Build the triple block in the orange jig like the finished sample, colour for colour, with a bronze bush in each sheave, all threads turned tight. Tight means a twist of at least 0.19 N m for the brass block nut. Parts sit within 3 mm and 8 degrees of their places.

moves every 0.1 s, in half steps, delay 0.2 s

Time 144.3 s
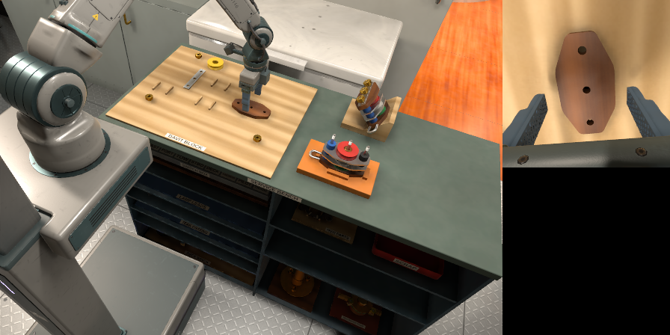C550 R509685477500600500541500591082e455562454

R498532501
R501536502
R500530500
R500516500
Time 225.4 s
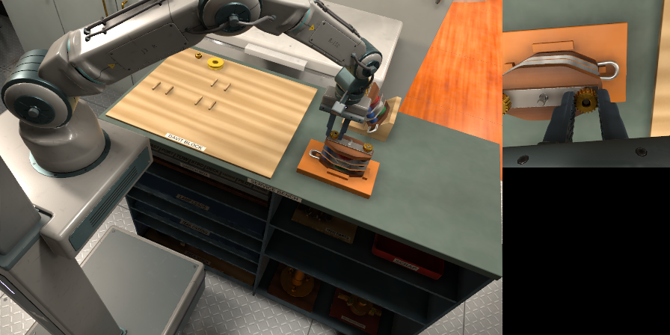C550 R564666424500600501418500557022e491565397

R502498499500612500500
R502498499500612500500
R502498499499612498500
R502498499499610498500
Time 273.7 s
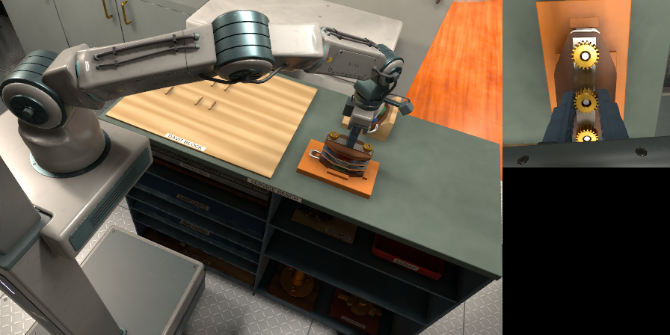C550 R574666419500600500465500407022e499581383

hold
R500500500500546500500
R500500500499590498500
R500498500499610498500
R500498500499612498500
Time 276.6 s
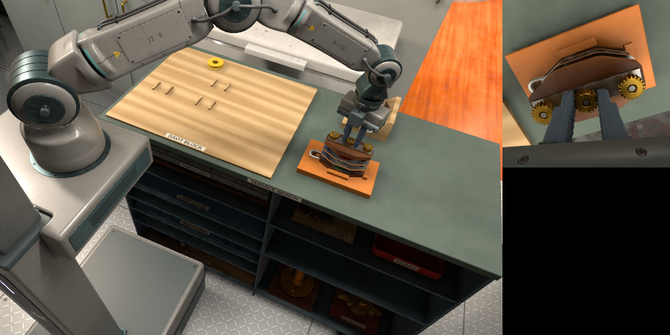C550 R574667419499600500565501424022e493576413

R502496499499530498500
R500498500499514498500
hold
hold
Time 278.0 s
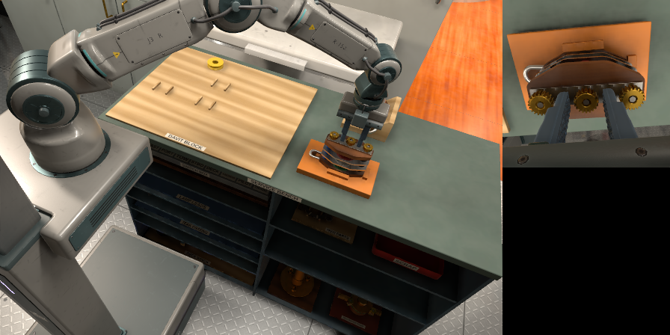C550 R574667419500600500598500479033e493575409

R500500500500388500500
R498500501500388500500
R500500500501388502500
R500500500501388502500
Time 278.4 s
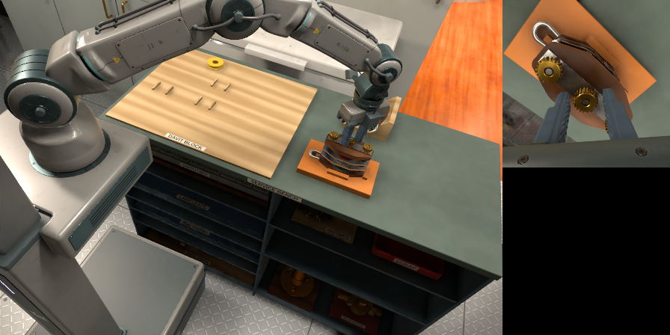C550 R574666419500600500587500549033e494574405

R500500500500388500500
R498500501500386500500
R498498501500388500500
R500500500500388500500e506506472
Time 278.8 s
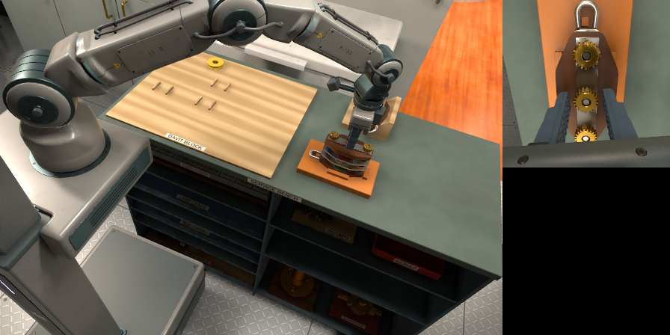C550 R574666419500600500513500599033e495574399

R500500500498388501500
R500500500498388501500
R501500502501388502500
R500500500501388502500
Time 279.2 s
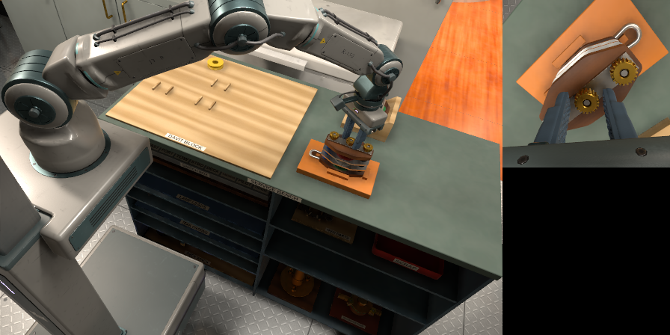C550 R574666419500600500436500577033e496575394

R499502498500388500500
R498500501500388500500
R498500501500392500500e507512474
R500500500500416500500
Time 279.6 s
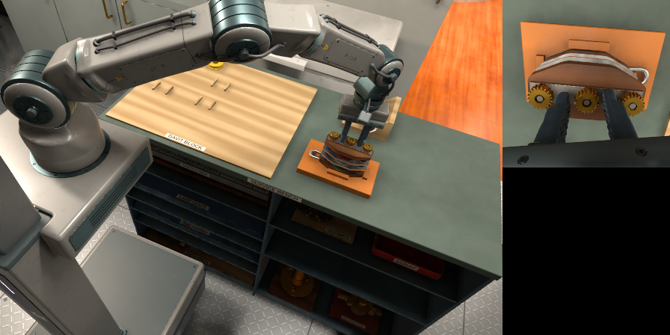C550 R574666419500600500400500505033e497577390

R500500500500446500467
R499500503500472500500
R500500500500486500500
R500500500
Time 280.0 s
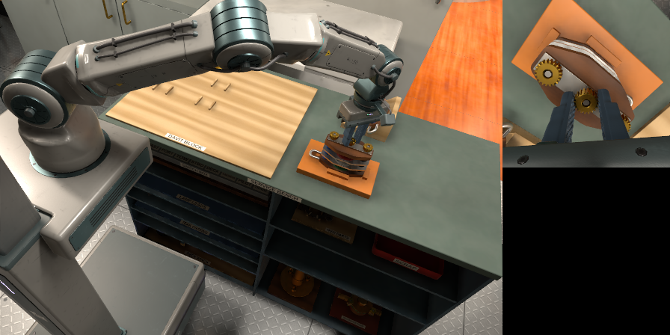C550 R574666419500600500408500461023e498578386

hold
hold
R500500500500544500500
R500500500500586500500
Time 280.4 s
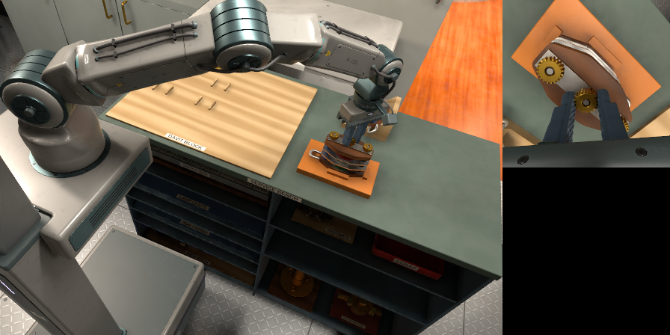C550 R574666419500600500409500459022e498579386

R500500500500604500500
R500500500500604500500
R500500500500604500500
R500500500499604498500
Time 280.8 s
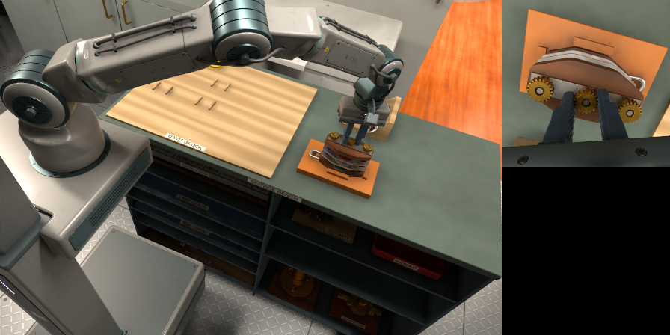C550 R574666419500600500403500526022e497577390

R500498500499606498500
R500498500500606500500e496494517
R500498500500604500500
R500498500499604498500
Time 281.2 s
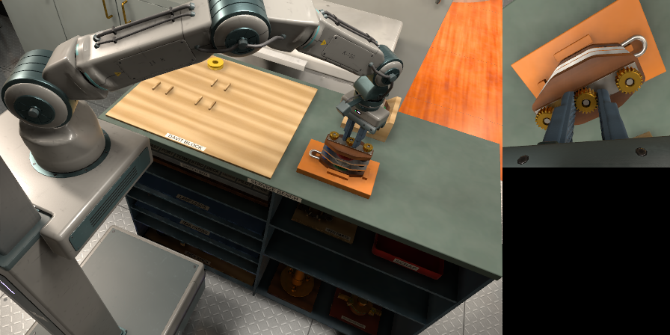C550 R574667419500600500449500586022e496575395

R500498500499606498500
R500498500500606500500
R500498500500604500500
R500498500500600500500
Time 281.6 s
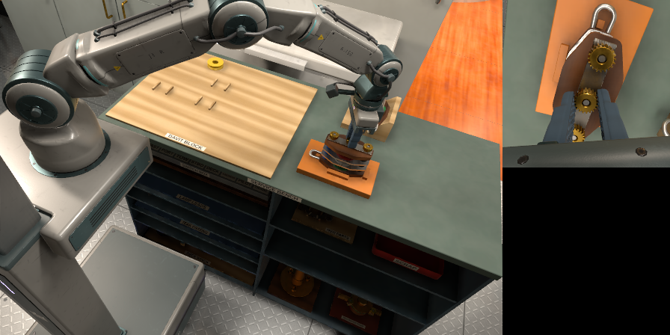C550 R574667419500600500514500599022e495574398

R500498500500580500500
R500498500500558500500
R500498500500548500500e500500504
R500498500499546498500
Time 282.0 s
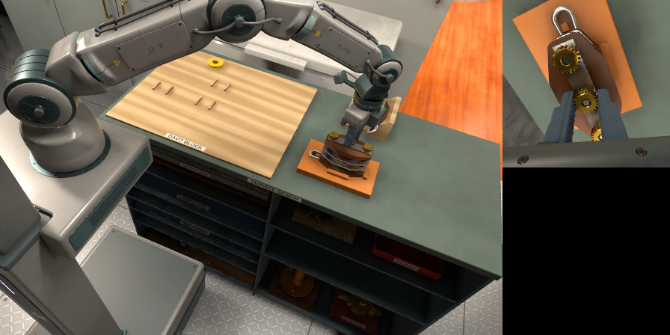C550 R574667419500600500574500567022e494574404

R500498500499546498500
R500498500500546500500
R500498500500544500500
R500498500500544500500
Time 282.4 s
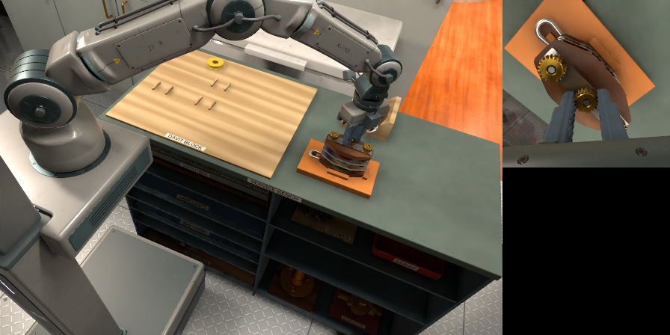C550 R574667419500600500591500542022e494574405

R500498500500544500500
R500496500500546500500
R500496500500546500500
R500496500500546500500
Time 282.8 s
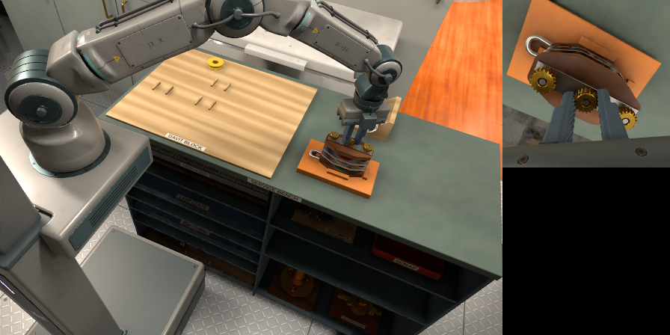C550 R574667419500600500600500506022e494574408

R500496500499544498500
R502496499499544498500
R502496499500546500500
R502496499500544500500
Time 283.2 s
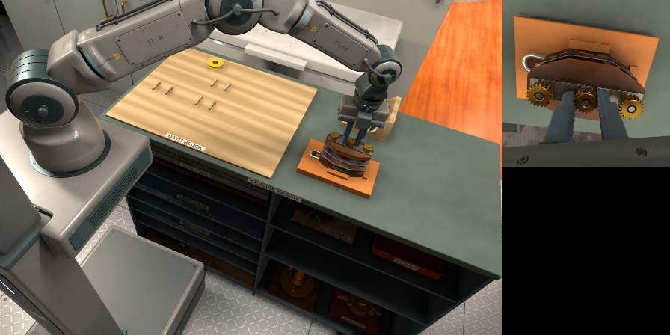C550 R574667419500600500596500474022e493575410

R500500500500484500500
hold
hold
hold
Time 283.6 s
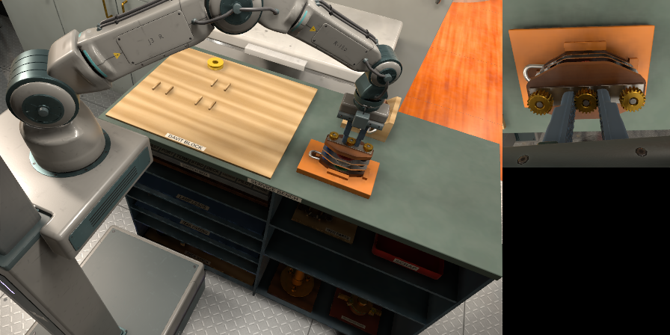C550 R574667419499600500596501471022e493575410

hold
R500500500500508500500
R500500500500518500500
R500500500500524500500
R500500500500524500500
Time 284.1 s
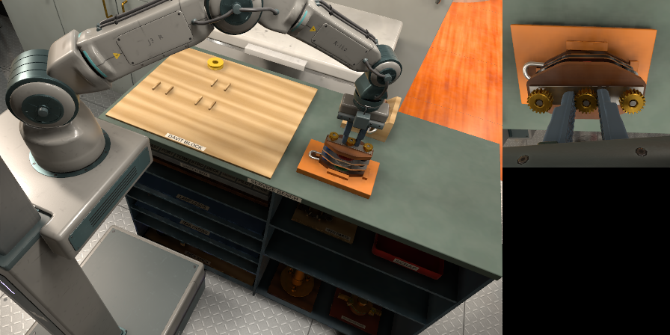C550 R574667419499600500595501468022e493575411

R500500500500516500500
R499500498500508500500
hold
hold
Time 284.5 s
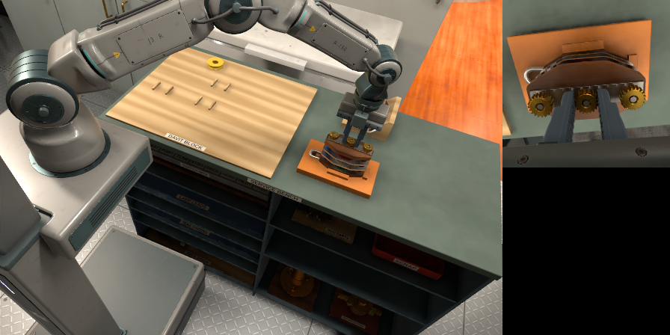C550 R574667419499600500590501457022e493575411

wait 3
R499500496
hold
hold
R499500496500510500500
R499500498500516500500
R499500498500514500500
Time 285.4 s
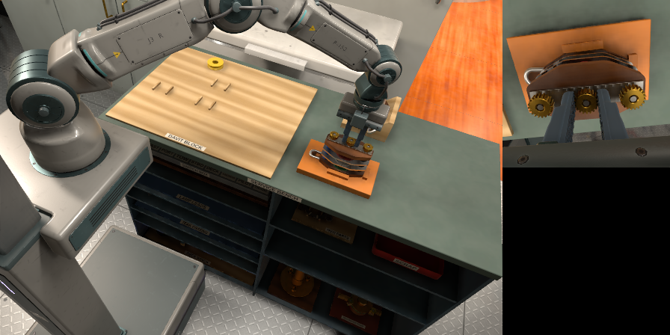C550 R574667419500600500590501456022e493575411

hold
hold
R499500498498502501511
hold
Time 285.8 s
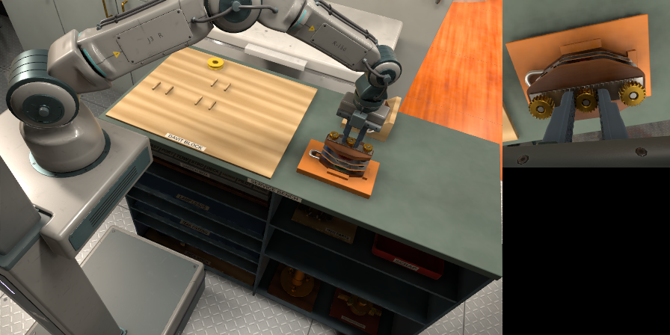C550 R574667419500600501587501450023e493575411

hold
hold
R500496500
R500482500
R498462501500500500540
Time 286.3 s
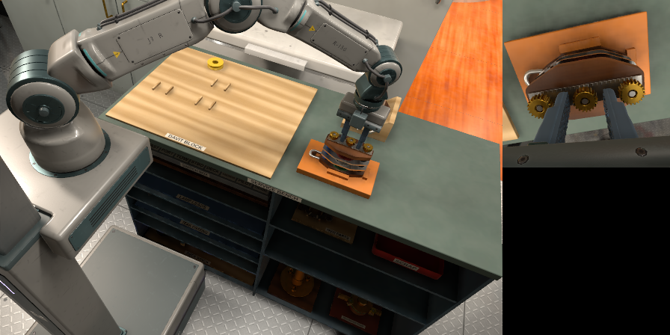C550 R574667419499600500586501449034e493575411

R494438500500500500540
R484422498499500498540
R463420493500500500536
R445428491
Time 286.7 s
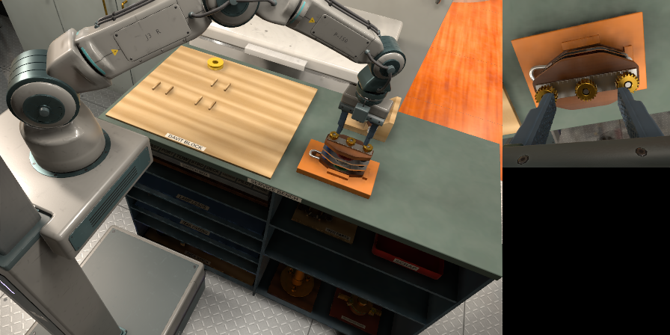C550 R573657419499600500586500449087e490568411

R438442489
R443454490
R457468493
R472478494500502500500
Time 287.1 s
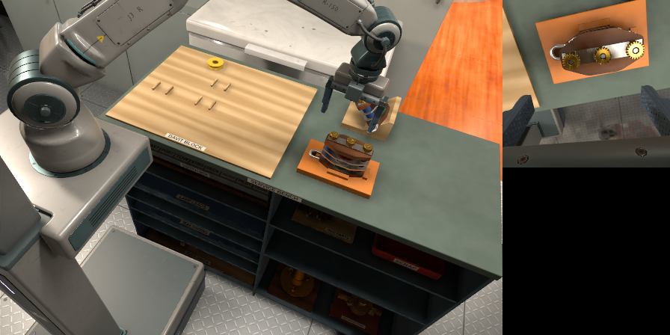C550 R562643417500600500586500450110e479552411

R486490497
hold
hold
hold
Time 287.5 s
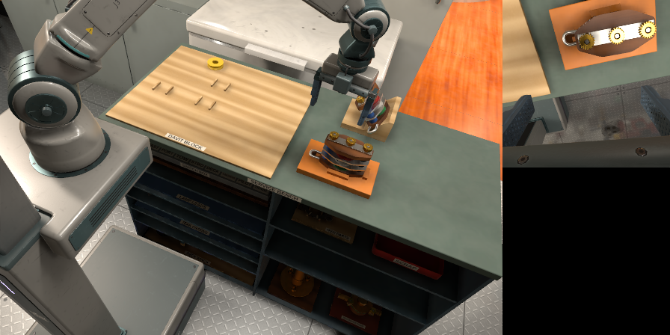C550 R557639416500600500586500449110e475548411

hold
hold
hold
hold
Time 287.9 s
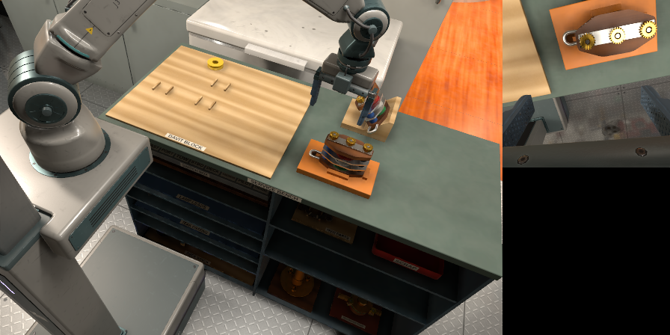C550 R557640416500600500586500449110e475548411

hold
hold
hold
hold
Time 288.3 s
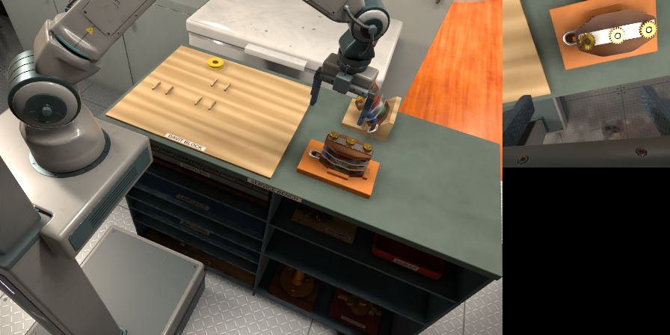C550 R557640416500600500586500449110e475548411

done
